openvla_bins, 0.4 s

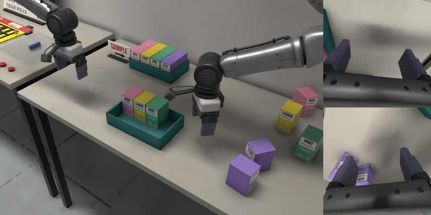R 121 40 890, -1 79 61, -17 -61 78, 80. L -313 -132 1062, -1 79 62, -81 -36 45, 94. Base. Camera 715, 1 -79 -62

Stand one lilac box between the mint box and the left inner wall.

187 171 78 129 57 73 217 128 128 128 128 128 128 254 128 128 128
